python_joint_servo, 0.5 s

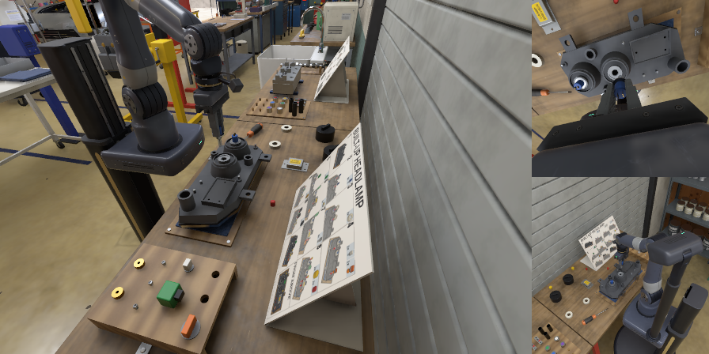R joints 21 10 105 0 64 -19, 364 -119 1086, 1 -1 -100, -3 -100 1, 20. Torso joints 561. Base. Camera 649 -701 1417, -20 76 -63, 97 23 -3
arm.servo_j([0.370, 0.174, 1.838, -0.006, 1.120, -0.338])
arm.gripper.move(0.020)
torso.move(0.561)
base.move(0.000, 0.000, 0.000)

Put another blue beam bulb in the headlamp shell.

arm.servo_j([0.327, 0.216, 1.921, 0.000, 1.000, -0.298])
arm.gripper.move(0.000)
